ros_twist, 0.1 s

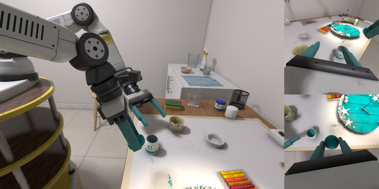R 730 -232 889, 42 -6 -91, 18 -97 14, 51. L 794 -60 848, 59 -72 -37, -79 -60 -9, 85. Camera 762 -544 1178, -4 91 -42, 100 5 2

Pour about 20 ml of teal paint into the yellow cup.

right_twist: {linear: {x: 0.000, y: 0.000, z: 0.000}, angular: {x: 0.00, y: 0.00, z: 0.00}}
right_gripper: {position: 0.041}
left_twist: {linear: {x: -0.119, y: -0.015, z: -0.072}, angular: {x: -0.27, y: 0.10, z: -0.07}}
left_gripper: {position: 0.085}
